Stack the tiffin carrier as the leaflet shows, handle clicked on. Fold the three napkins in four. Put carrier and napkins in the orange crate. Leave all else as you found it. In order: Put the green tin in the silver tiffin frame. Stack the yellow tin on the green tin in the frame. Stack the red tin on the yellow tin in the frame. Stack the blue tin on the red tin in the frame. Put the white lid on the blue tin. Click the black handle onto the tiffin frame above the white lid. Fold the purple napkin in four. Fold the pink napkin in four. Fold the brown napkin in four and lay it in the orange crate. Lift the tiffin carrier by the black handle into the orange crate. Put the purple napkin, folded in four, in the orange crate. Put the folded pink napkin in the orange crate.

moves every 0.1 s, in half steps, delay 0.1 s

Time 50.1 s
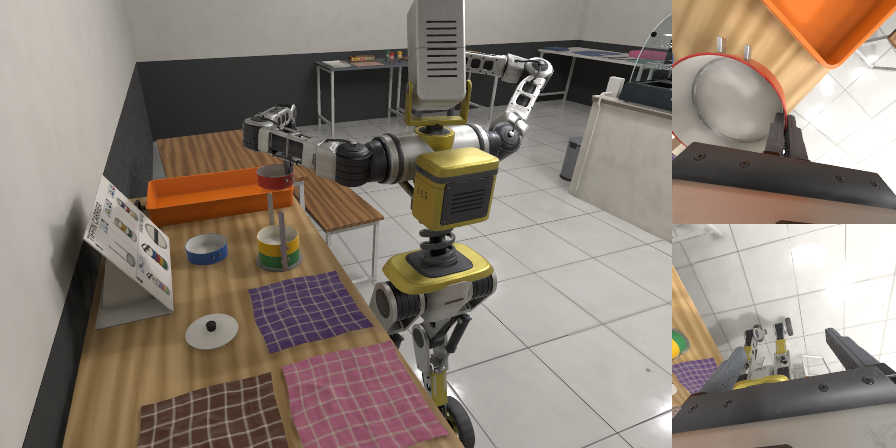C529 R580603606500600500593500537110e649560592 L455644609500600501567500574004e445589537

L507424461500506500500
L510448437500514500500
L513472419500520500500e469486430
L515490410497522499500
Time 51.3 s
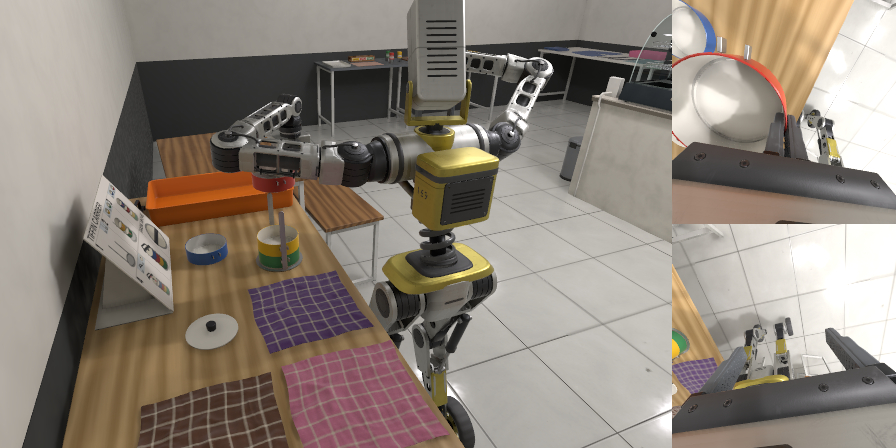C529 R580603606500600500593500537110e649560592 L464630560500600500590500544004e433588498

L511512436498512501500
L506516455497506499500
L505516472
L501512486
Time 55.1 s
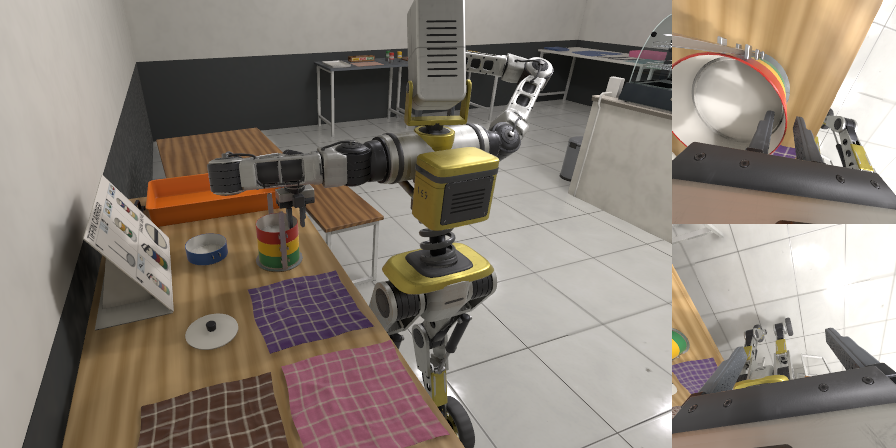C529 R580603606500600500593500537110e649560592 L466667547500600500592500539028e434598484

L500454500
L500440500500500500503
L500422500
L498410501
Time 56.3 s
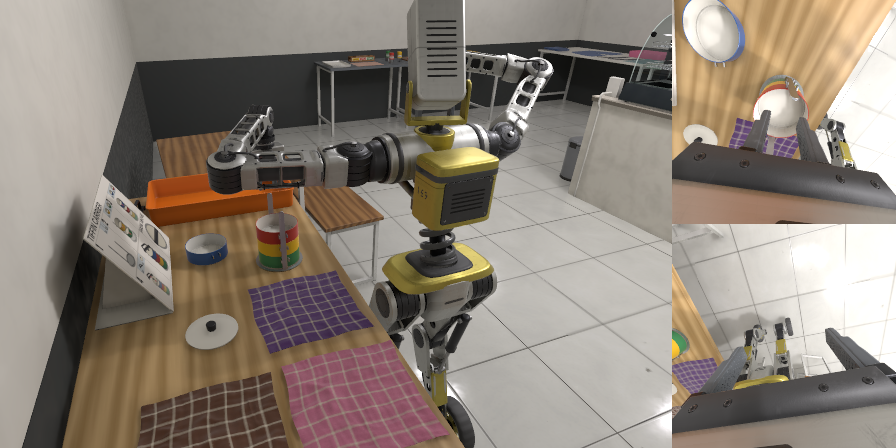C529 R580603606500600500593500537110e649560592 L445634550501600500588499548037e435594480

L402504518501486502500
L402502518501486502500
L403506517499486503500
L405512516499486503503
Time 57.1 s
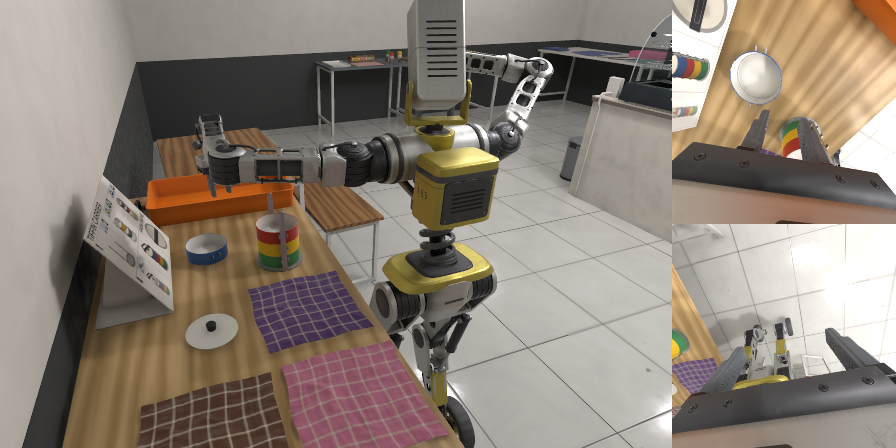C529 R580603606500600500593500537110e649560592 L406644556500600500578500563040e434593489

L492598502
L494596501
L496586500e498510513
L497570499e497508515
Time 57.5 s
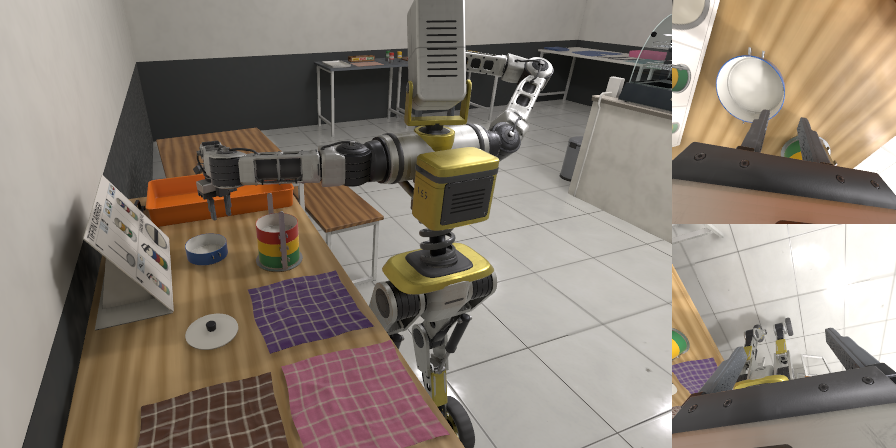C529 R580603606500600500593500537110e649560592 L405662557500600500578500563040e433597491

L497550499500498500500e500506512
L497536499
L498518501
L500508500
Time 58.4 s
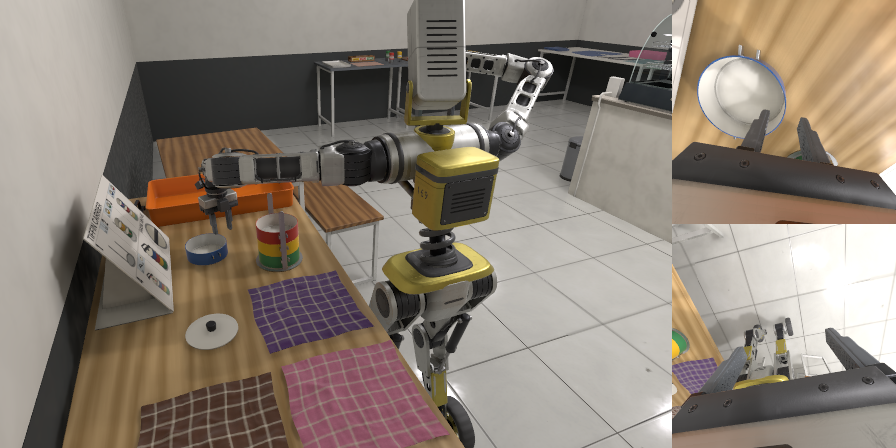C529 R580603606500600500593500537110e649560592 L404675557500600500577500564040e433598495

L500536500
L500540500
L500542500501502502497
L500534500
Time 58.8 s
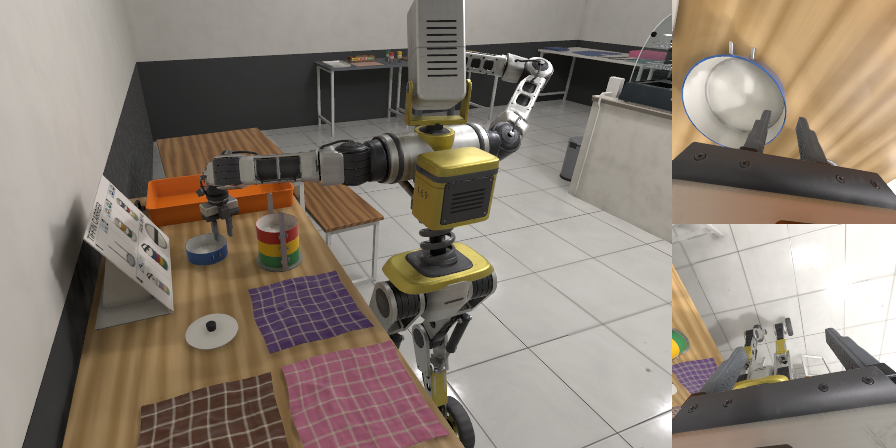C529 R580603606500600500593500537110e649560592 L404683557500600500577500564036e433601497

L501522502
L501512502
hold
hold
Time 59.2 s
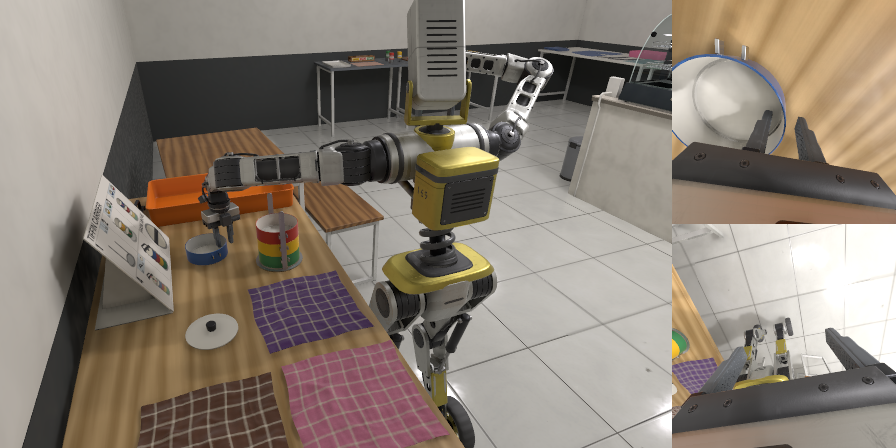C529 R580603606500600500593500537110e649560592 L404689557499600500578500563033e433602498

hold
L500498500500500500467
hold
hold
hold
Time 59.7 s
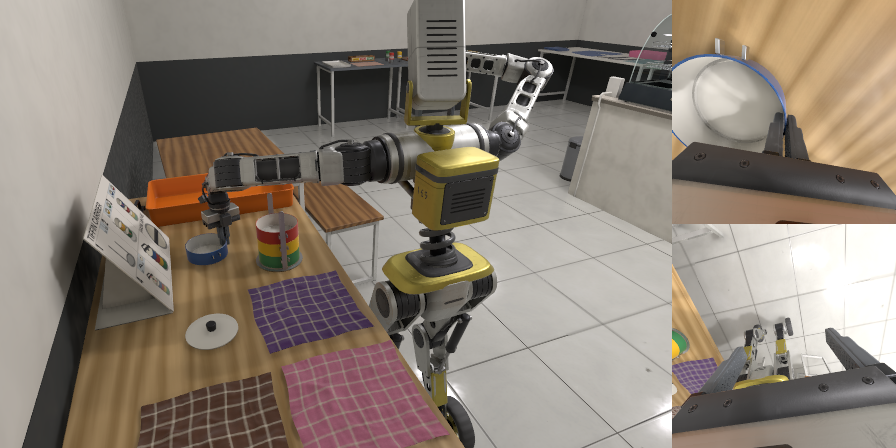C529 R580603606500600500593500537110e649560592 L404688557499600500578500563003e433602498

hold
hold
L500488500
L500472500
L500454500
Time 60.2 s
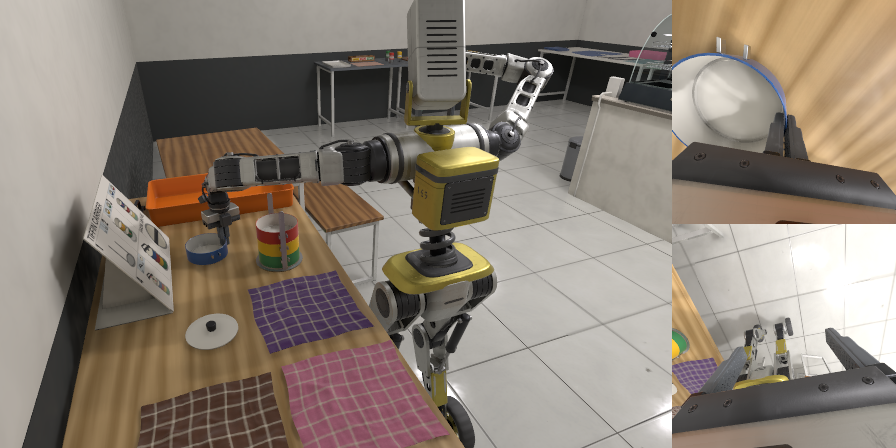C529 R579603606500600500593500537110e649560592 L404688557500600500578500563004e433602498

L502442499
L502426499
L503414501
L503408501
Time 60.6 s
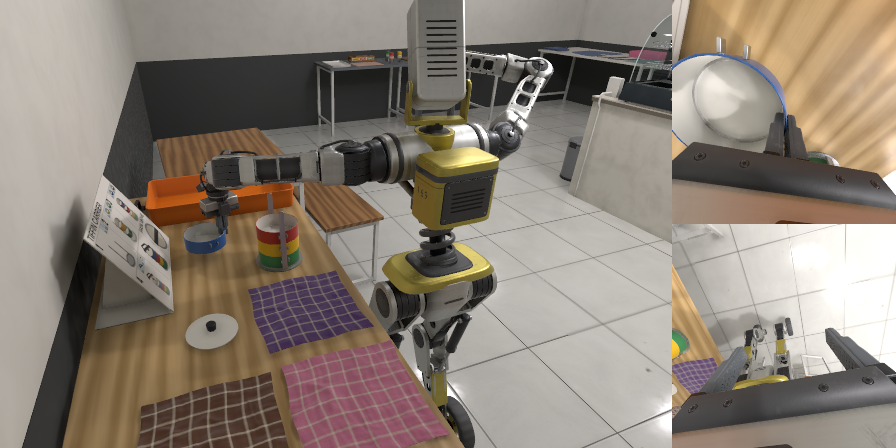C529 R579603606500600500593500537110e649560592 L404676557499600501578500563004e433599494

L503408501
L502408499
Re500502500 L503408501e501478495
L503408501
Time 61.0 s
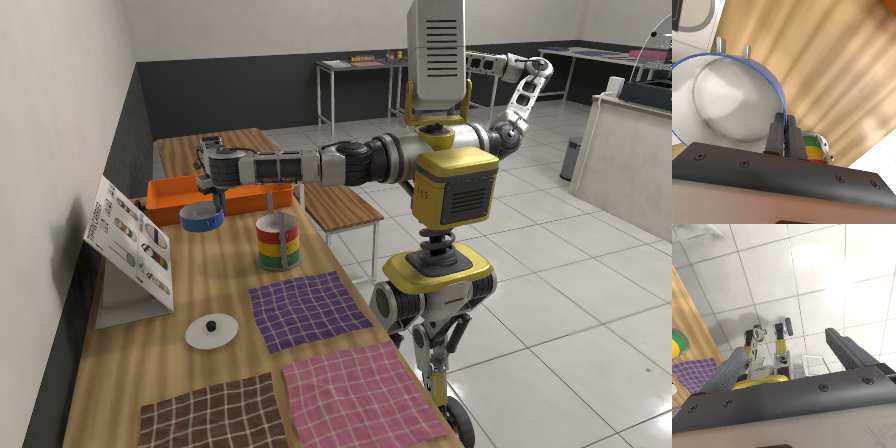C529 R580603606500600500593500537110e649560592 L405659557499600501578500563004e433596490

L506410499
L519416496
L536422495500502500500
L559444491500508500500
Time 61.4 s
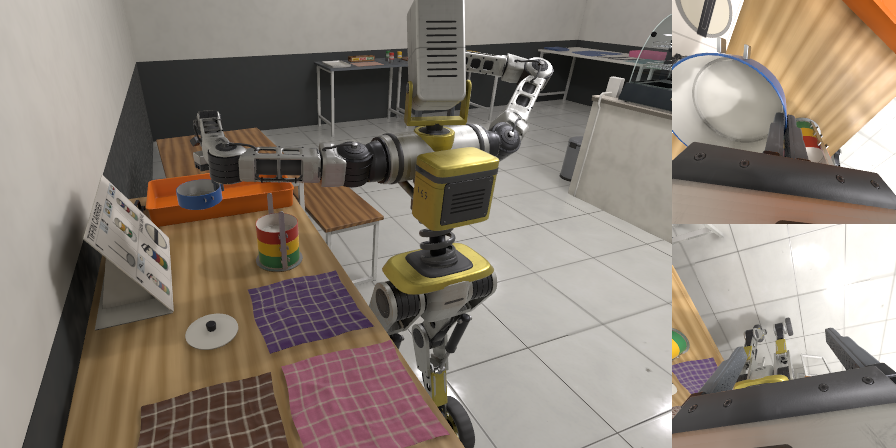C529 R579603606500600500593500537110e649560592 L407637556499600500578500563004e434592490

L576470488499514498500
L586490485499516498500
L590498485500516500500
L592502484500514500500
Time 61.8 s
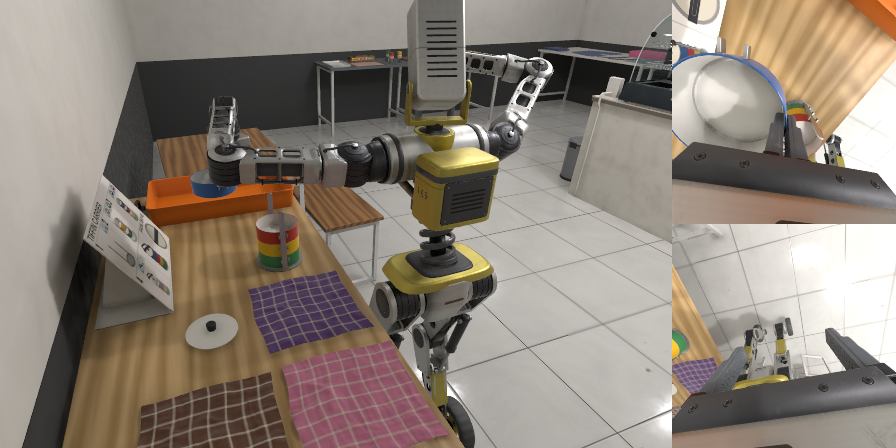C529 R580603606500600500593500537110e649560592 L422629554500600501583500557004e434592485

L591502486499514498500
L591504486499514498500
L590504485497514499500
L590502485499514498500
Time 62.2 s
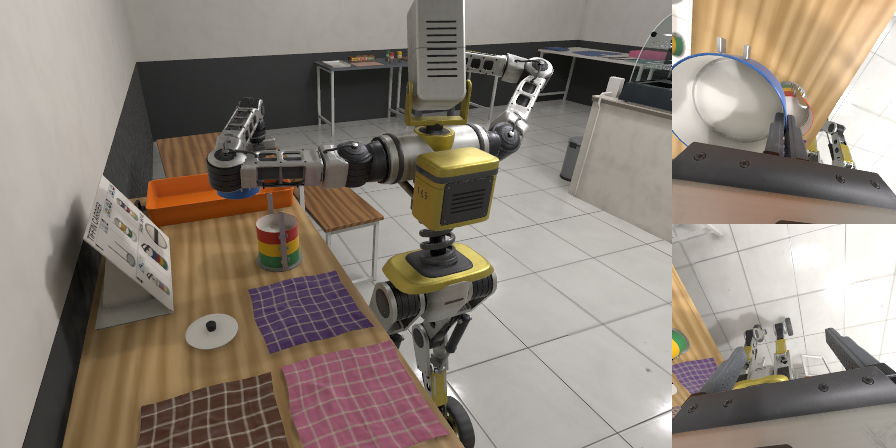C529 R580603606500600500593500537110e649560592 L438629551500600501587500549004e435593481

L589502486499514498500
L578508487500512500500
L564514491500508500500
L545518495
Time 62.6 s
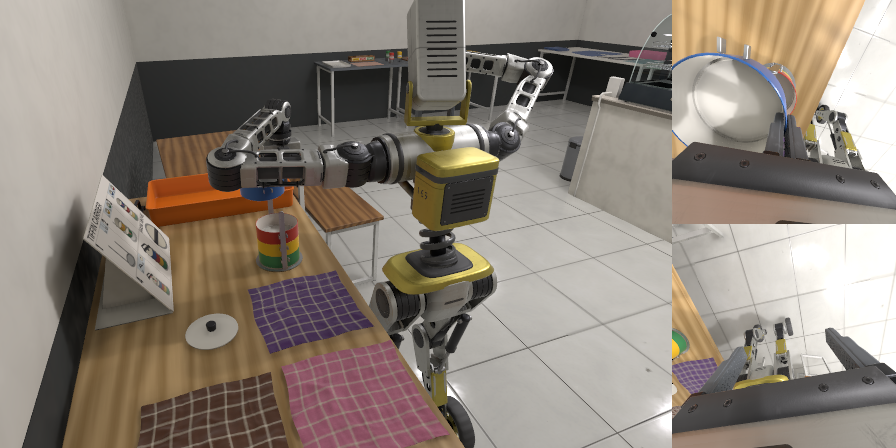C529 R580603606500600500593500537110e649560592 L459631548499600500592500539004e435593482

L530516496
L515510498
hold
hold
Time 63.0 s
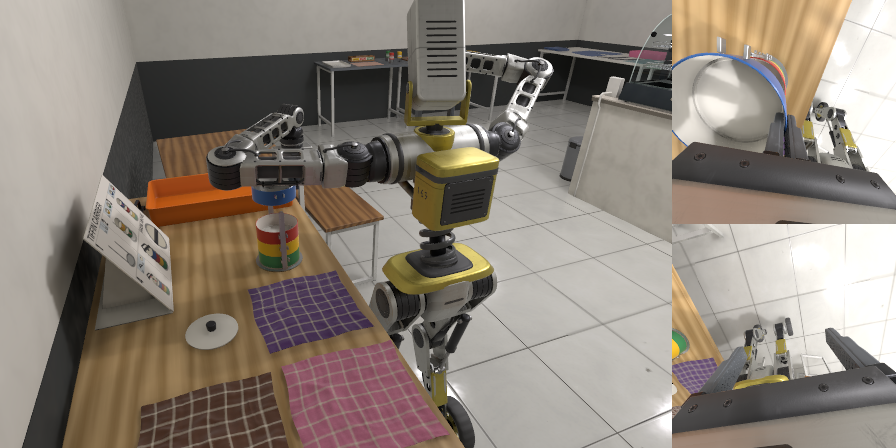C529 R580603606500600500593500537110e649560592 L466634547500600500593500538004e435593483

hold
L499504498
L499512498
L500520500
L500526500
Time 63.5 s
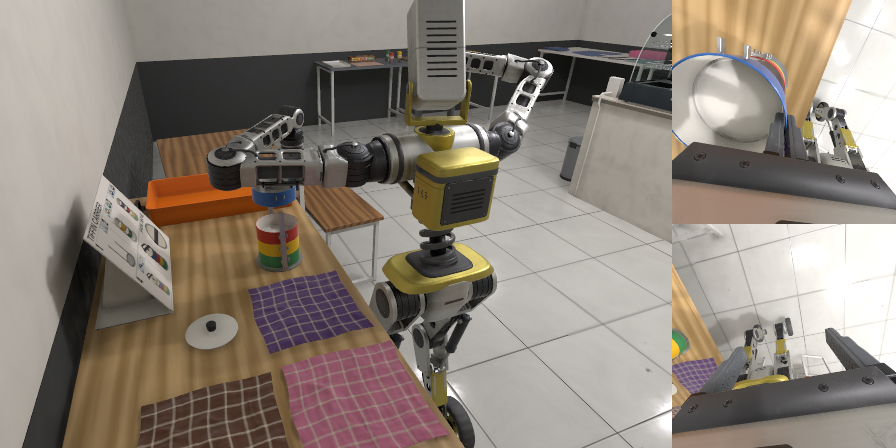C529 R580603606500600500593500537110e649560592 L466635547500600500593500538004e435593483

L500528500
L500528500
L500528500
L500528500
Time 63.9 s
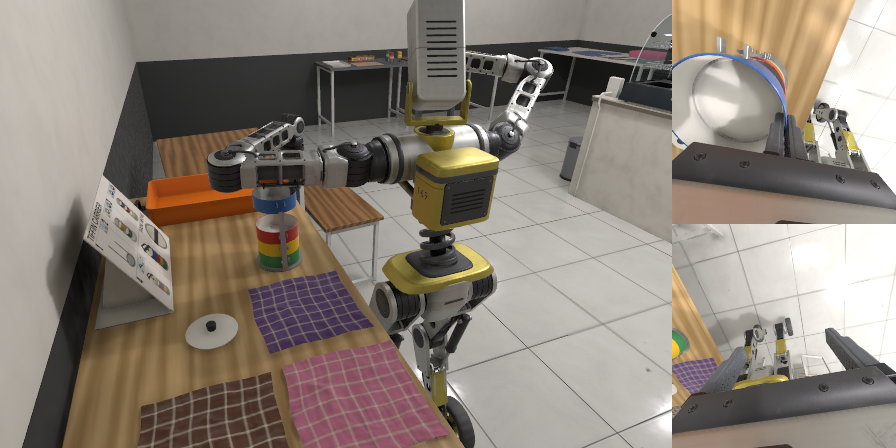C529 R580603606500600500593500537110e649560592 L466640547500600500593500538004e435594482

L500522500
L500518500
L500522500
L500530500
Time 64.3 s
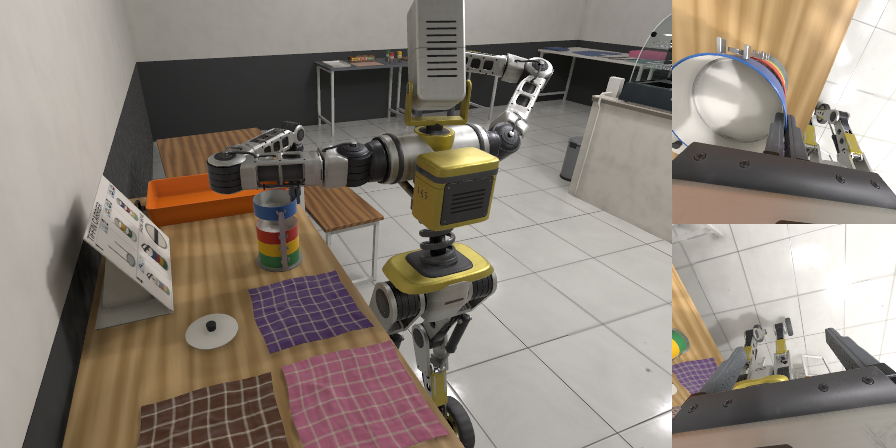C529 R580603606500600500593500537110e649560592 L466646547500600500593500538004e435595482

L500536500
L499536498
L500528500
L500518500
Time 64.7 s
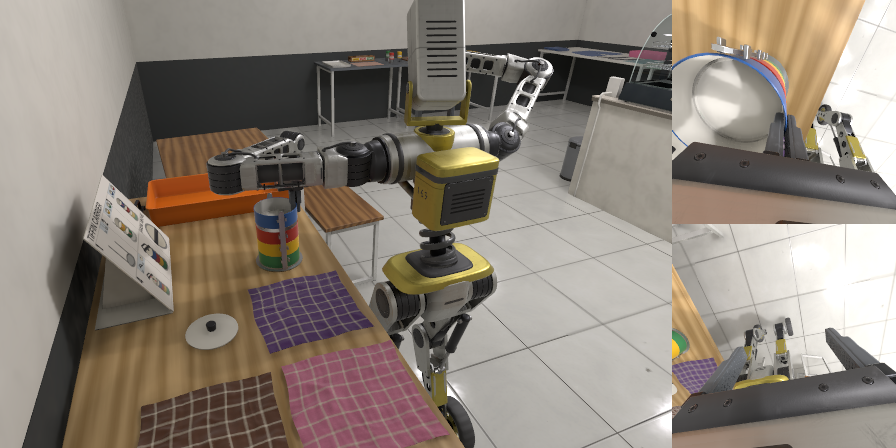C529 R580603606500600500593500537110e649560592 L466654547500600500593500538004e435596482

L500510500
hold
hold
L500502500500500500523
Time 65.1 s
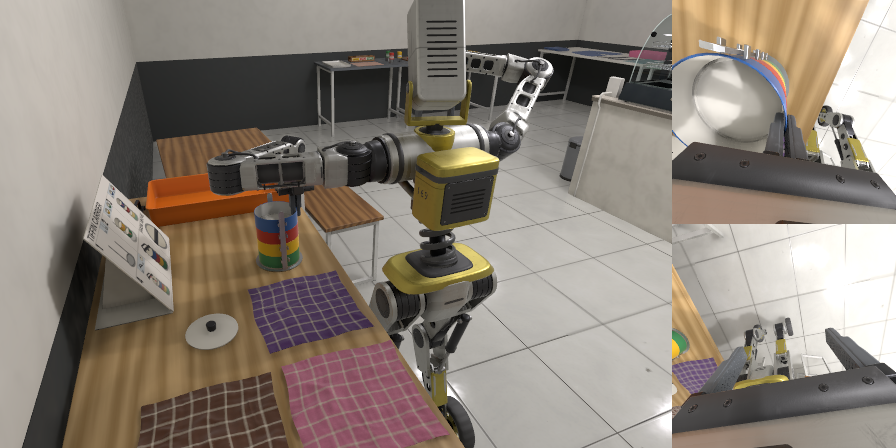C529 R580603606500600500593500537110e649560592 L466656547500600501593500538004e435596482

hold
hold
hold
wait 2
L500486500
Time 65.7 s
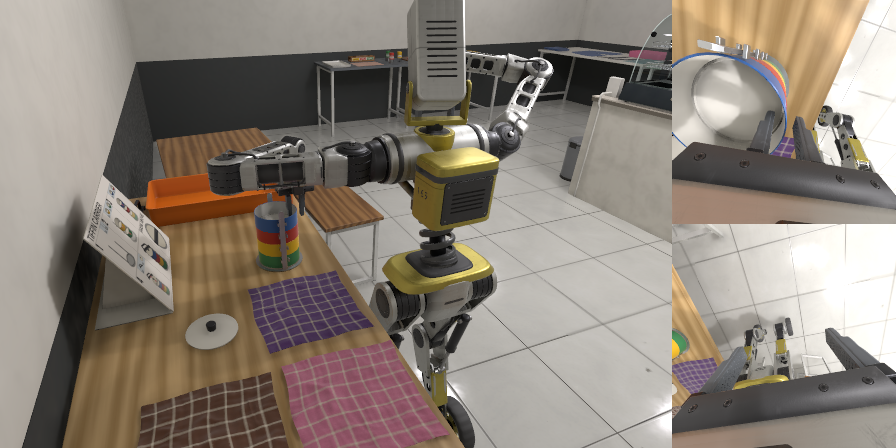C529 R580603606500600500593500537110e649560592 L466656547500600501593500538027e435596482

L500472500500500500503
L500454500
L499442498500500500503
L498426492
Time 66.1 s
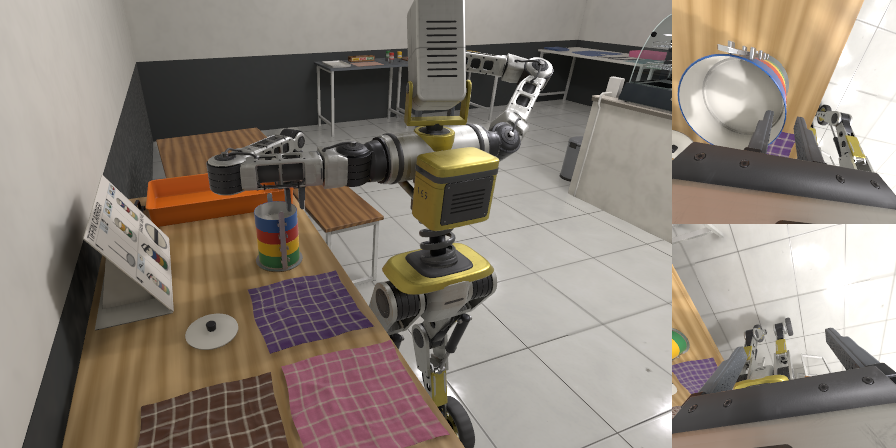C529 R580603606500600500593500537110e649560592 L466649547500600501593500538033e435596481

L492420482499500498503
L480434458
L467456436
L461478421
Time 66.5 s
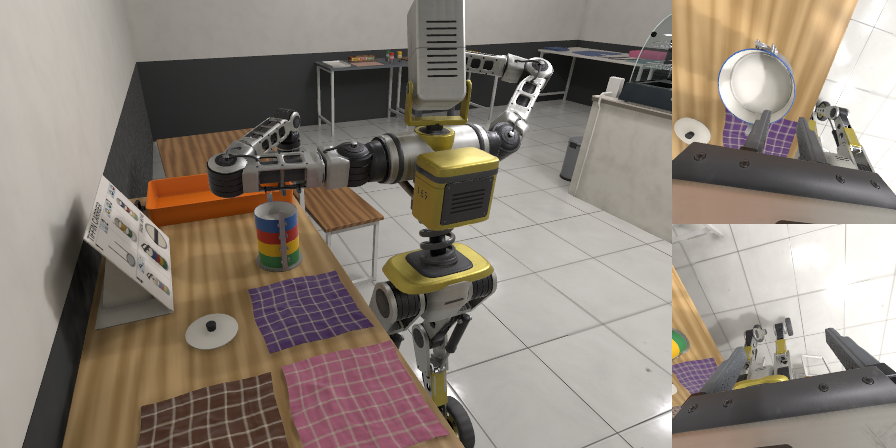C529 R580603607500600500593500537110e649560592 L463634541500600501593499538036e436594477

L461494416498500501505
L460502415e554530406
L460502415e563524406
L460504415500500500500e574502409
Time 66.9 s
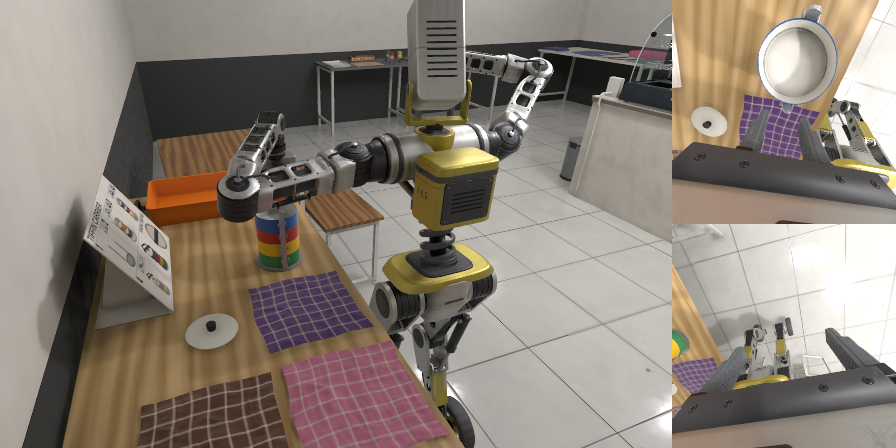C529 R580603606500600500593500537110e649560592 L455633523500600501593500538041e446599457

L458508416500500500504e583474412
Re500500500 L457516418498502501500e587460422
L457524421498504501500e582456438
L458532423e576470451
